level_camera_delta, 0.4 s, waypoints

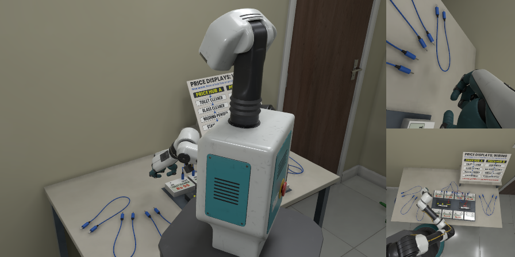R -100 782 1232, 3 88 47, -98 12 -16, 9, tips 18 30 106, 18 64 108, 6 44 74, -10 40 66, -22 39 59. Base. Camera 899, 1 42 91, 100 -2 0

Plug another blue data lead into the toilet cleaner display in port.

R481522438486463505499t500500500i500500501m500500500l500500499 B500500500
